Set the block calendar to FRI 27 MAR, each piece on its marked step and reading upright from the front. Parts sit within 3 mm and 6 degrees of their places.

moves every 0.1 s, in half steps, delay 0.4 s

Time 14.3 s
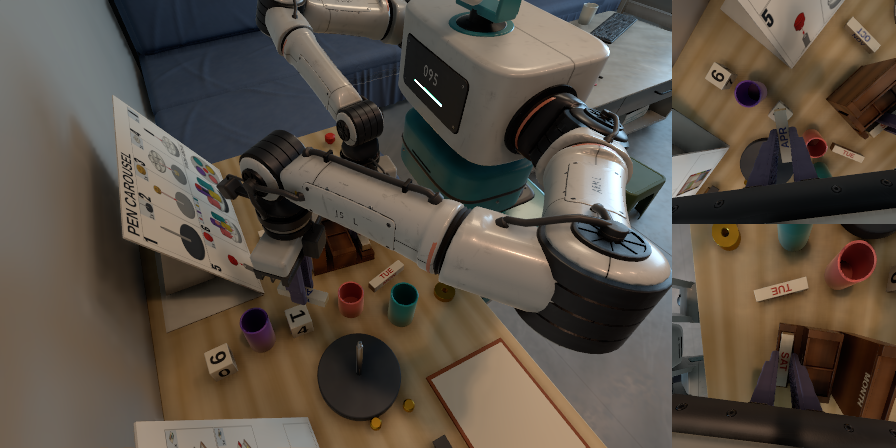C549 R508654377501600497404500471017e473564441 L482632328500600500533500594017e546562288

hold
hold
Le502482505
Le504464511
Le504456515
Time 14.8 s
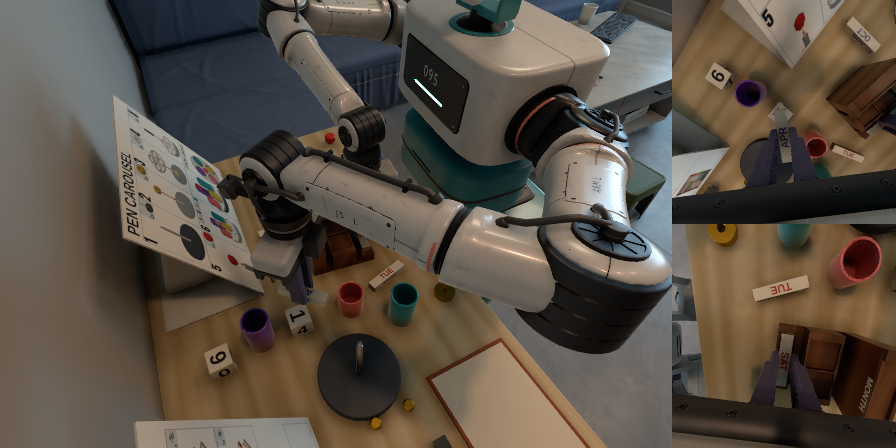C549 R508655377500600500404500471017e473564439 L482632328500600500533500594017e546562288

Le503456517
Le504456520
Re503494499 Le503458521
hold
hold
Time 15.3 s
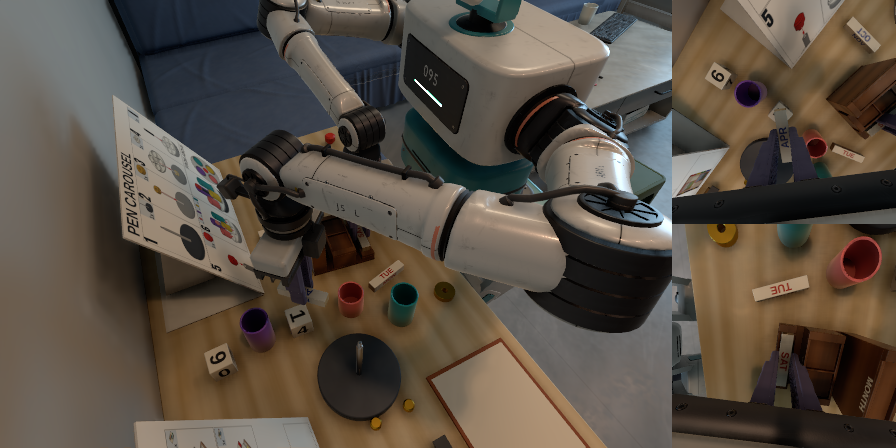C549 R508655377500600500404500471017e473564439 L482632328501600500533500594017e546556291

hold
R500500500
hold
hold
hold
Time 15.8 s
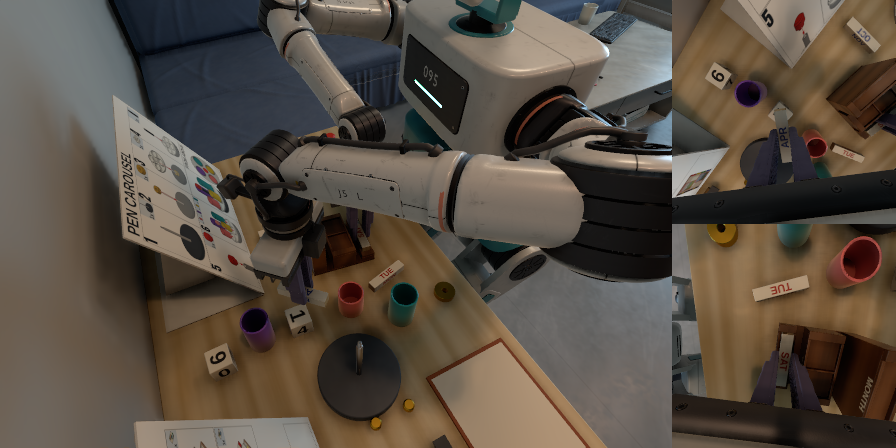C549 R508655377500600500404500471017e474563439 L482632328500600500533500594017e547548294

R500500500500500500510
R500500500500500500506
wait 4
R500496500
R500480500
R500458504500502500500 L500498504500502500500
R495434515500506500500 L501496518500512500500
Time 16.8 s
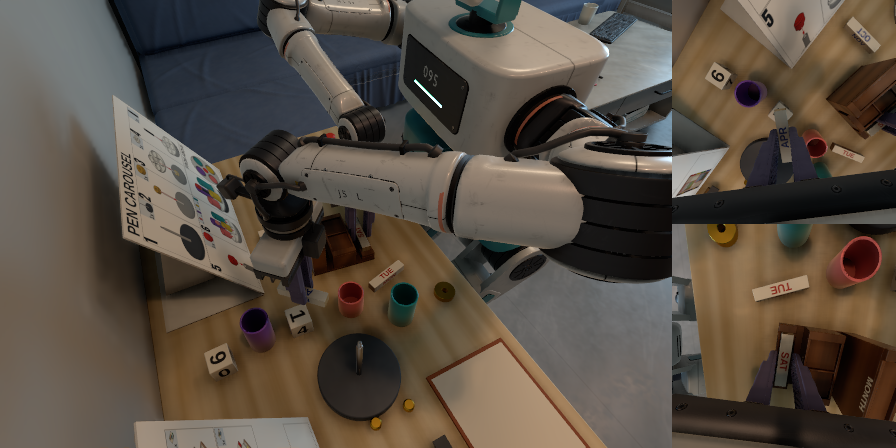C549 R508655377500600500404500471023e474563439 L482632328500600500533500594017e547548294

R486422531500516500500 L501492536500524500500
R472434562500530500500 L502488558498538499500
R461454585501542498500e492466600 L502484578499550497500e468484532
R455476598501548498500e493476611 L500482590499558497500e462484540
R453490602503552499500e498490616 L502480596501562498500e459486543
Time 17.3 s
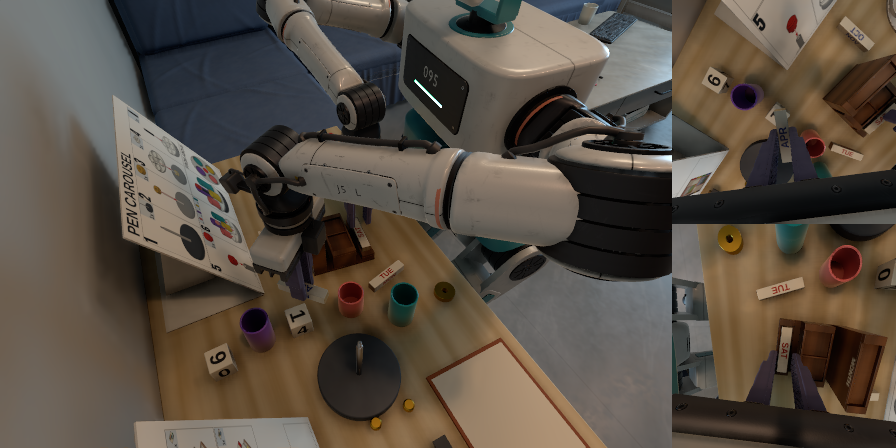C549 R507643379500600500403500474023e474559443 L482632331500600500539500592017e546548294

R455496603503552499500e506498617 L502480597501562498500e457490546
R453496604502552501500e516504619 L501486593498560499500e458494549
R453496604502550501500e524510621 L502502578498550499500e460500543
R453496604502550501500e534516619 L500516557500536500500e469506530
R453496602502552501500e542524614 L498524528502520501500e481510513
